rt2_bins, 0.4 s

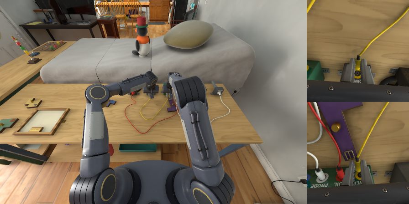R 643 -123 53, 29 0 -96, 0 100 0, 11. L 641 18 53, 29 0 -96, 0 100 0, 10. Base. Head 0 49. Camera 52 0 645, 66 0 -75, 0 -100 0

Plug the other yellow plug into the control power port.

0 130 129 127 128 128 128 255 130 129 127 128 128 128 255 128 128 128 128 128
